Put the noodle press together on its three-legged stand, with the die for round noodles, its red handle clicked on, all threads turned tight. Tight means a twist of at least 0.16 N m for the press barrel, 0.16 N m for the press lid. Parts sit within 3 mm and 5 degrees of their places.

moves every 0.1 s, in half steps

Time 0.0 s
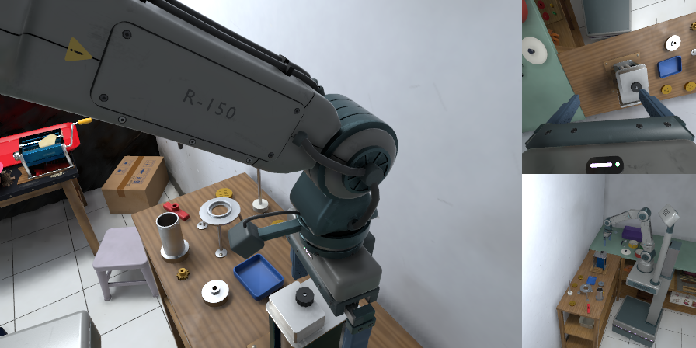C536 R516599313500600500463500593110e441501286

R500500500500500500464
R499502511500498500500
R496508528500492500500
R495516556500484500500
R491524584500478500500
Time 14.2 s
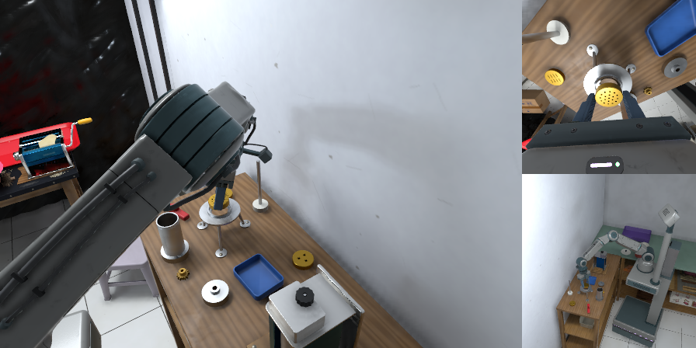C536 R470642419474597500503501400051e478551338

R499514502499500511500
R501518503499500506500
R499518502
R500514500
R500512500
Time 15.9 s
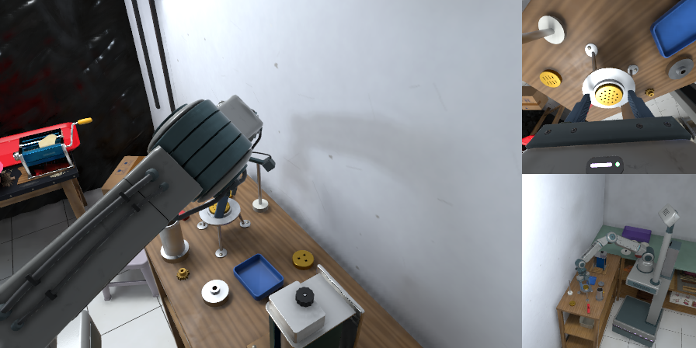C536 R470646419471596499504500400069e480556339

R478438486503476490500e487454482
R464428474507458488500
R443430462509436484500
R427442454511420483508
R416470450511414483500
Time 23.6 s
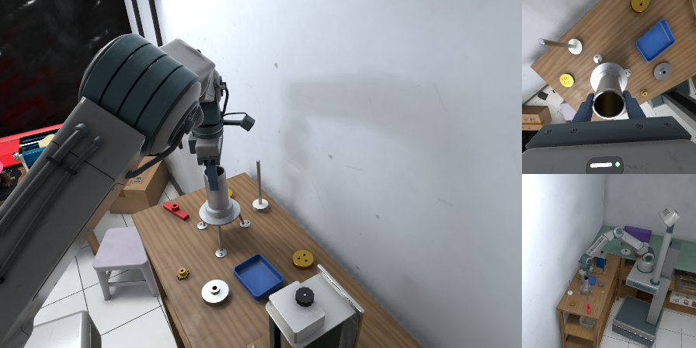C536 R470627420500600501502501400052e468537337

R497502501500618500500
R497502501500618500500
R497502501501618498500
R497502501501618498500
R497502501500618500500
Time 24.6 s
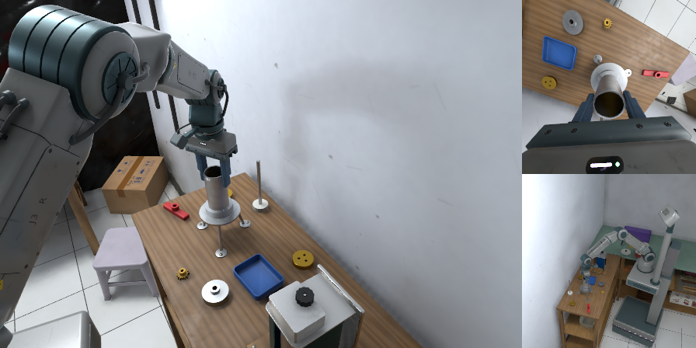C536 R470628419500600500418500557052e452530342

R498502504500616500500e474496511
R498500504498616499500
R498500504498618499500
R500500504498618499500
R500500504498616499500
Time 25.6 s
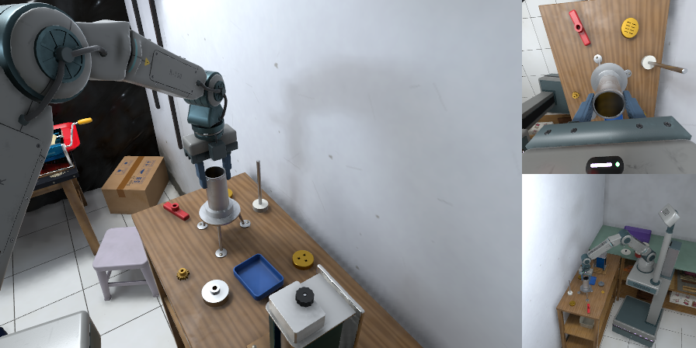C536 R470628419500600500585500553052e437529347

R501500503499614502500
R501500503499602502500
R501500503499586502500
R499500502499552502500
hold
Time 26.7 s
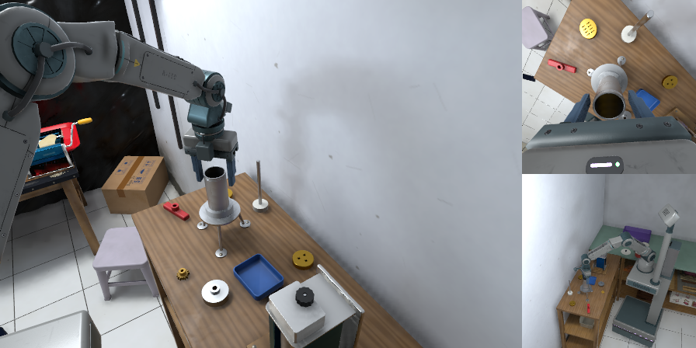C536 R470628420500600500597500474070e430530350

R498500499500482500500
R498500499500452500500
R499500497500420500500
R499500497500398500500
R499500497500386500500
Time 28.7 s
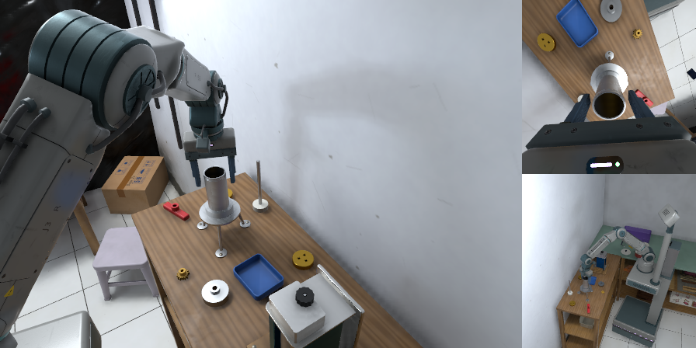C536 R470628419500600500402500478070e458532340

R502500501500382500500e538516489
R500500500500382500500
R500500500500382500500
R500500500500384500500
R500500500500384500500
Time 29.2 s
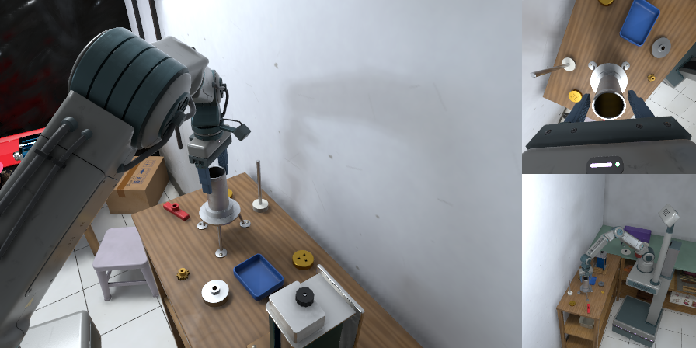C536 R470628419500600500470500405070e467536337

R498500499499382502500
R498500499499382502500
R500500500500384500500
R500500500500384500500
R500500500499382502500e531528494
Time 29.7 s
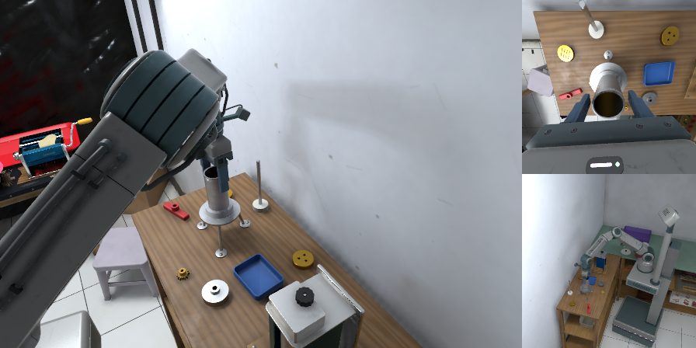C536 R470628419500600500558500419070e474542336

R500500500499390502500
R501500498500404500500
R499500497500432500500
R500500500500466500500
hold
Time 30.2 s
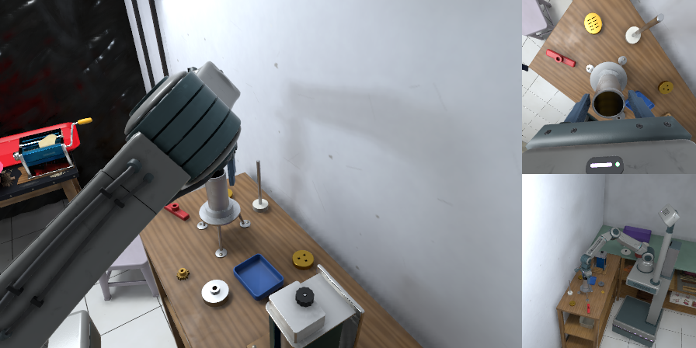C536 R470628419500600500599500487070e478546335

hold
R498500499500502500460
R501500498500500500460
R501500498500500500460
R501498498500500500490
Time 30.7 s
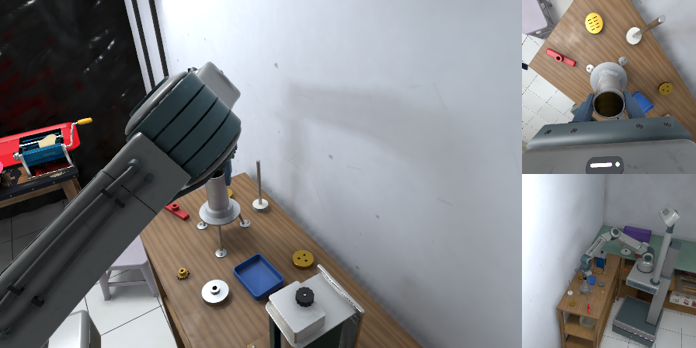C536 R470628419500600500599500487052e478546335

R501498498500500500490
R500498500500500500490
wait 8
R501498498500532500500
R501498498500568500500
R501498498500596500500e483482502
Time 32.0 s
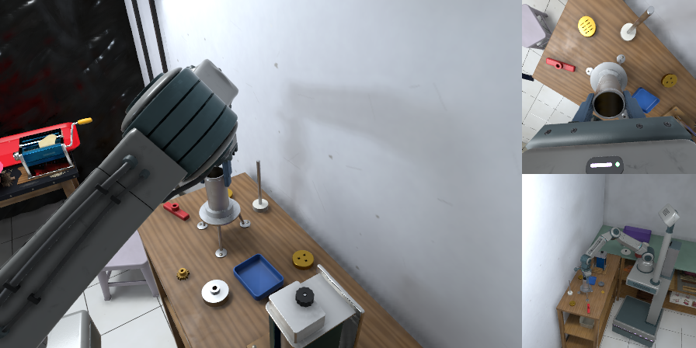C536 R470628419500600500594500466052e477545335

R501498498501608498500
R501498498501614498500
R501498498501618498500
R501498498501618498500
R501498498501618498500e474480506
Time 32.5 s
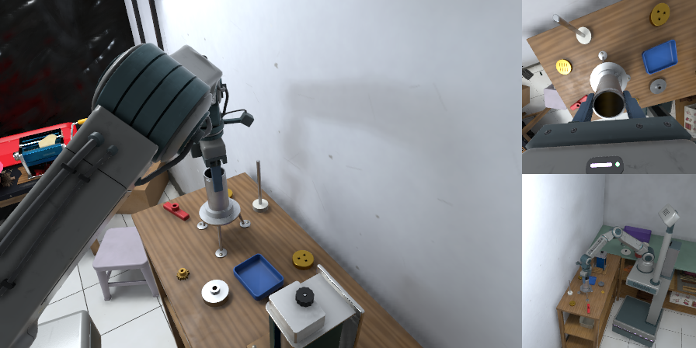C536 R469628419500600500522500402052e470539336

R501498498498618499500
R501498498500618500500
R502498496498616499500
R502496496498616499500
R502496496498618499500
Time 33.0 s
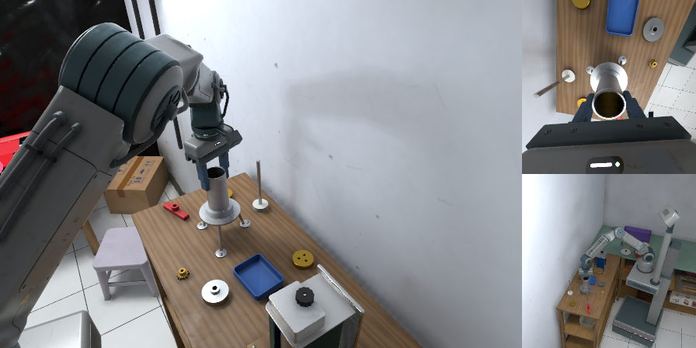C536 R470629420500600501427500432052e463534338

R502496496498618499500
R502496496498618499500
R502496496498618499500
R502496496500618500500
R499496497500618500500
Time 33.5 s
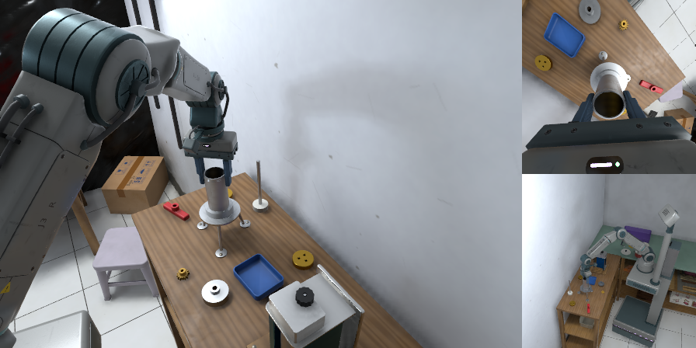C536 R470629420500600500404500529052e455531341

R499496497500616500500
R499496497500616500500
R499496497500618500500
R499496497500618500500e475494509
R501496498500618500500
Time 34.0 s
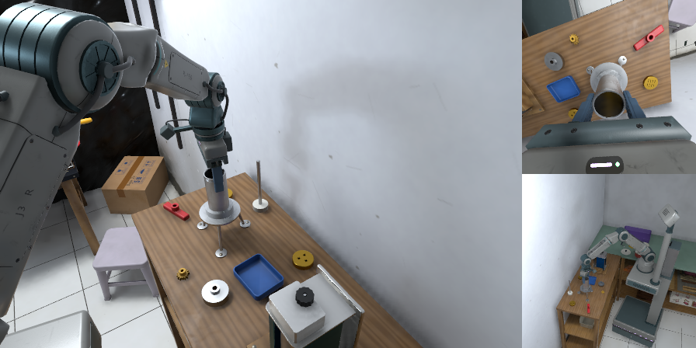C536 R470629419500600500477500597052e447529344

R501496498500618500500
R501496498500618500500
R501496498500616500500
R501496498500616500500
R501496498500616500500
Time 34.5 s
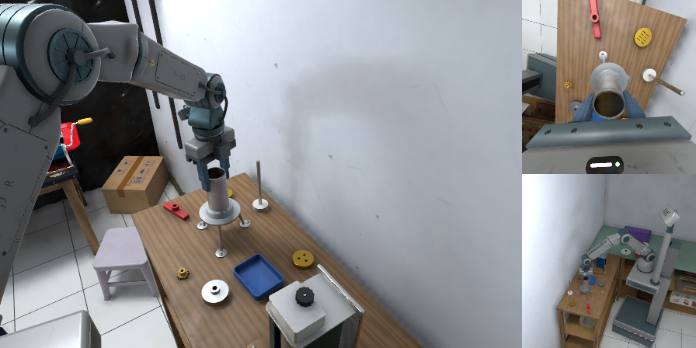C536 R470629419500600500564500577052e439529347

R500496500499618502500
R500496500499616502500
R500496500499604502500
R500496500499586502500
R501496498499552502500
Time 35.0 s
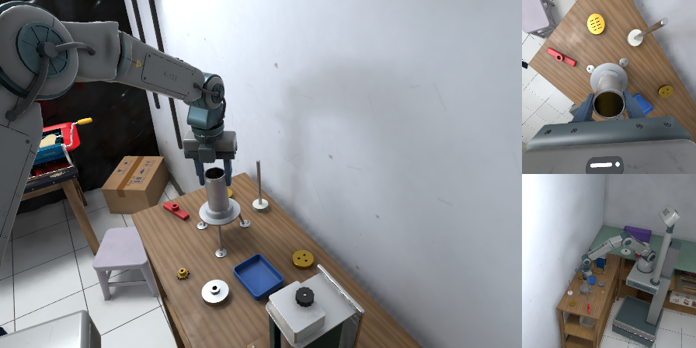C536 R470629419501600500599500485052e431530350

R501498498499522502500
R501498498
hold
R501498498499504502519
hold
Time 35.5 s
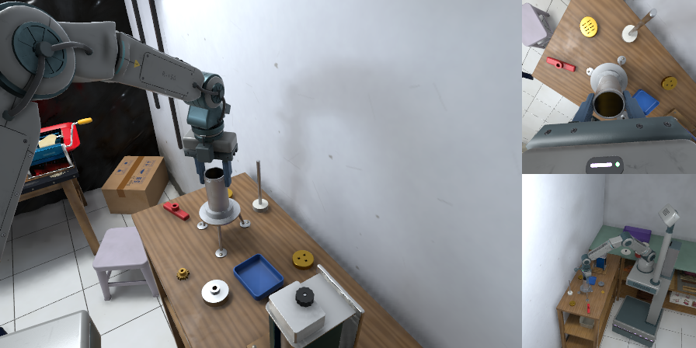C536 R470629419501600500597499477051e431530350

hold
hold
hold
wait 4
R498502499
hold
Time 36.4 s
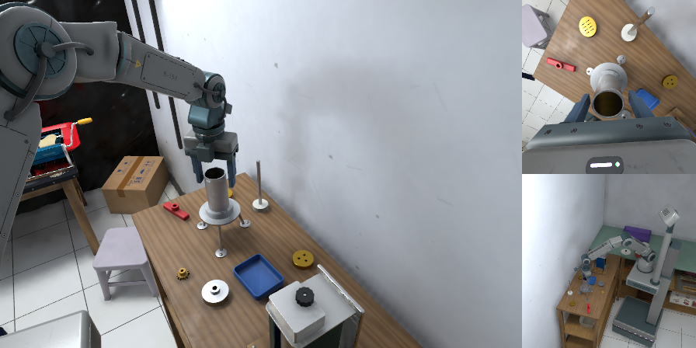C536 R470629419500600500597500475070e431530350

hold
hold
R502480501500496500500
R502458505500488500500
R503432515498468499500
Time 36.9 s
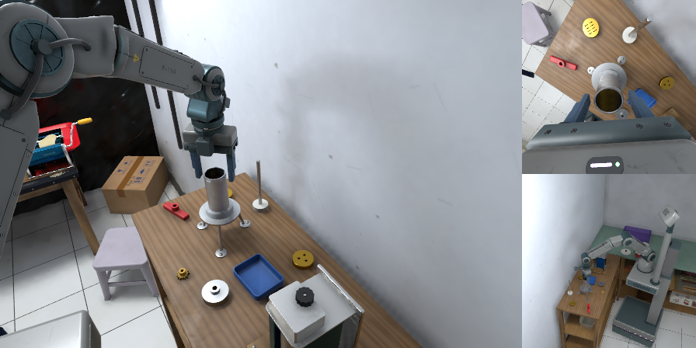C536 R470624420500600500598500481070e431529349

R505420525496446500500
R512420536493426501500
R519432540492414498500
R531454544491408495500
R540474544491406495500
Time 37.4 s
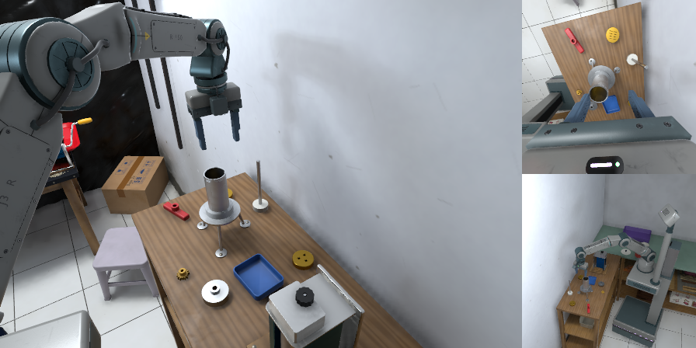C536 R475607430504600494587499549070e436534352

R551502544493406496500
R558524545494408494470
R559544546497408494500
R559556546498412492500
R556562539499422493500
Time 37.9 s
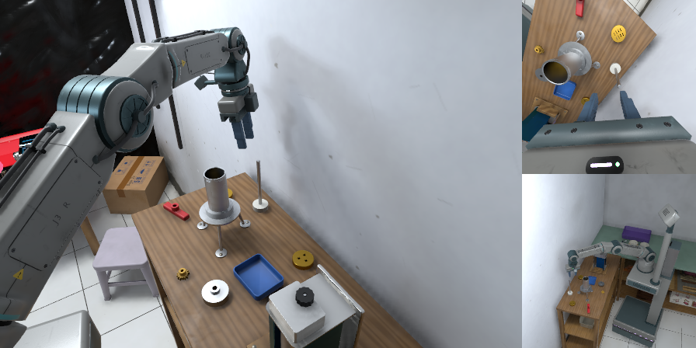C536 R490616441514599496526500597040e446553361

R544560533499436493500
R529550522500458496500
R516538513500476496500
R508524506501488498500
R502514501
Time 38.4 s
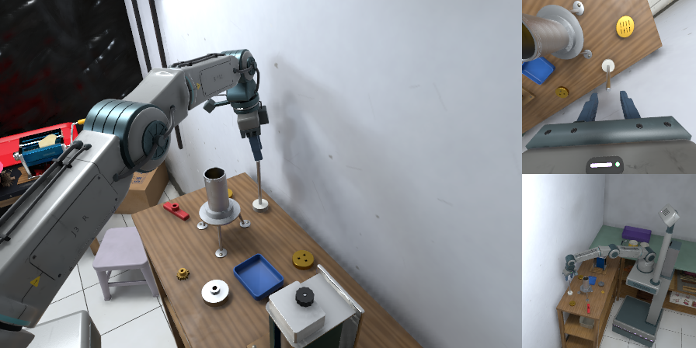C536 R496626445517598500497500600040e450563364

hold
hold
hold
R500500500
hold
hold
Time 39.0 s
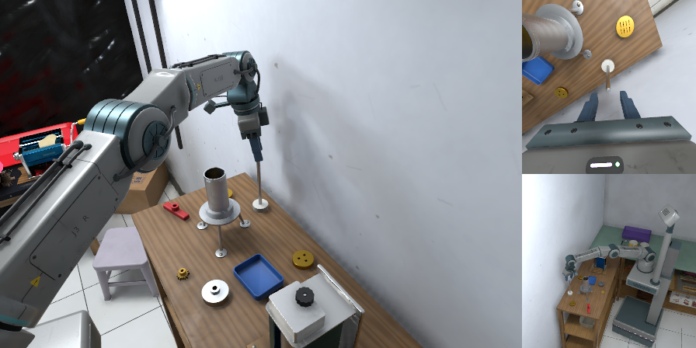C536 R496627445517598500497500600040e450563364

R500514500
R501530498
R501546498
R501546498
R500540500
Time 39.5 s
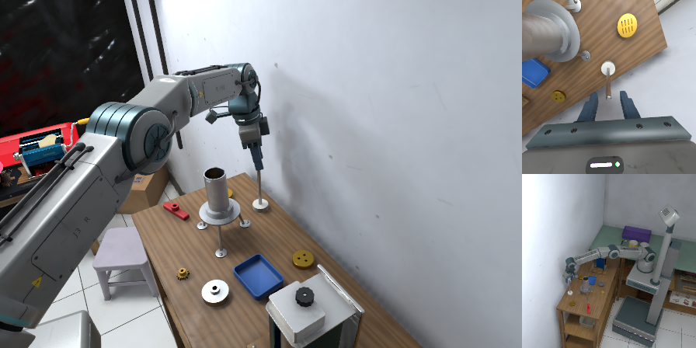C536 R496635444517599500497500600040e450565364

R500530500
R500518500
R500510500
hold
hold
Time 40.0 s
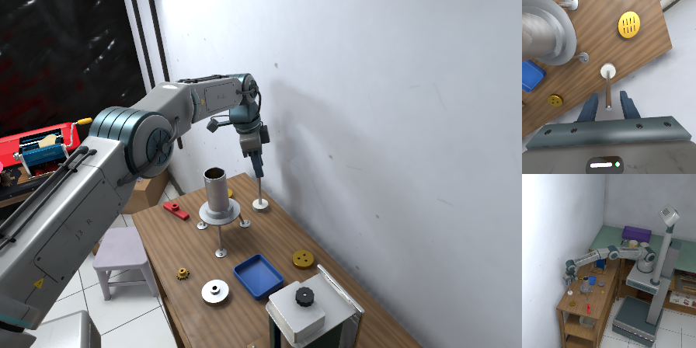C536 R496639445517598500497500600040e450567365

hold
R501498498500500500460
hold
hold
R500500500
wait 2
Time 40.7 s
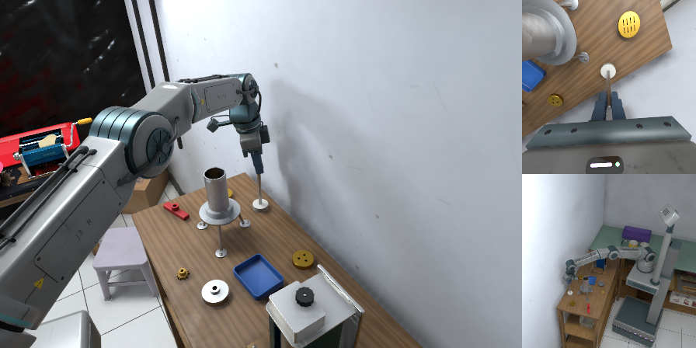C536 R496639444517598500497500600009e450567364

R498480499500498500500
R497456496500494500500
R494422494500480500500
R490398490500464500500
R485382485502446501500
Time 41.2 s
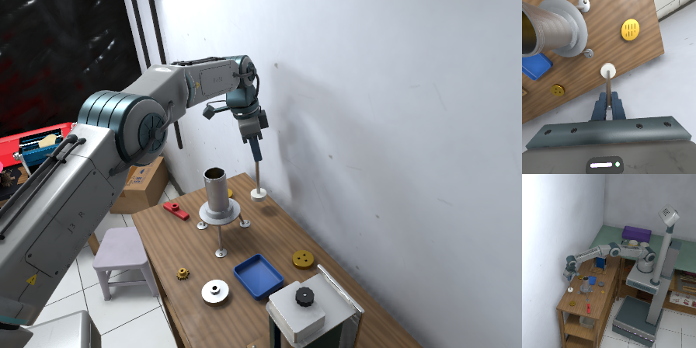C536 R495626444517598503484500599009e449557362

R481378481502432501500
R477378476500420500500
R470382472500416500500
R462386466500416500500
R456394456500418500500
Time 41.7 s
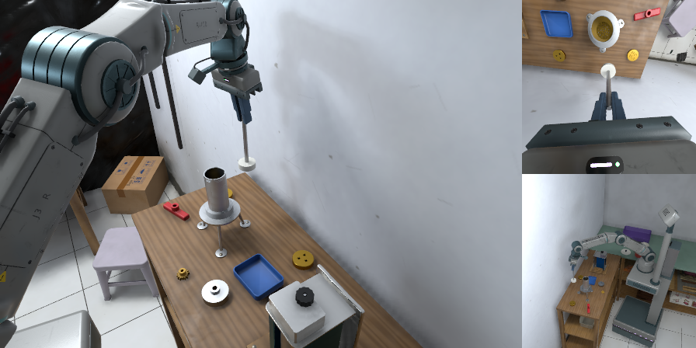C536 R489598439512598512430500572009e448534347

R446412444500426500500
R439434436500436500500
R440464438500452500500
R447492447500466500500
R462514461497478501500
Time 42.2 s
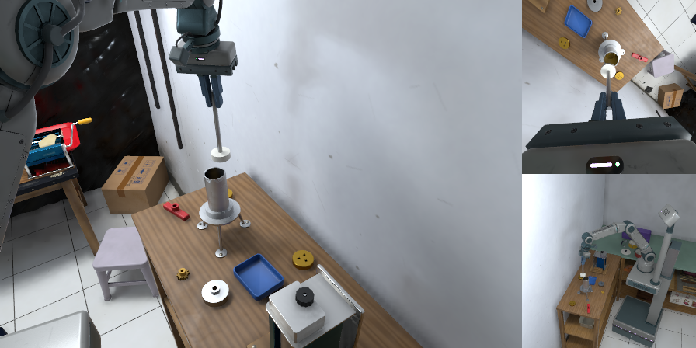C536 R473581424504598518402500521009e444516329

R478520474497488501500
R489518487500494500500
R496514495
hold
hold
